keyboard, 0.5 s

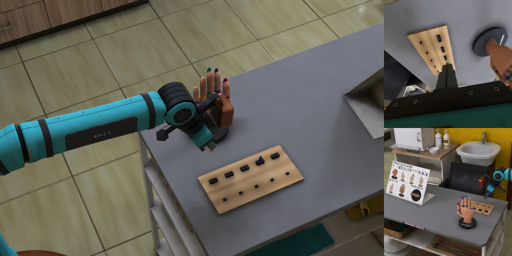R 3 1325 1092, 37 91 18, -43 0 90, 0. Camera 1480, -3 75 66, 100 4 0

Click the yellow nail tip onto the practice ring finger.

> a11 r81 w89 q3
